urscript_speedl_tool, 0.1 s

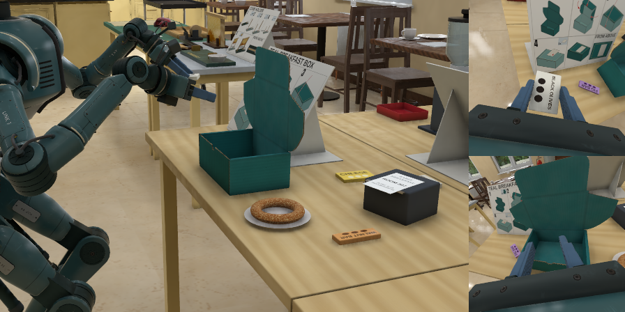R -72 315 1450, 71 37 59, 64 0 -77, 46. L -149 356 1950, 76 65 -10, -12 -1 -99, 47. Base. Camera 543, 0 31 95, 100 0 0

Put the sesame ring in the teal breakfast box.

speedl(in_tool([0.000, 0.000, 0.000, 0.00, 0.00, 0.00]), a=5) # right
rq_move(149) # right
speedl(in_tool([0.000, 0.000, 0.000, 0.00, 0.00, 0.00]), a=5) # left
rq_move(156) # left
set_base([0.062, -0.170, 0.11])
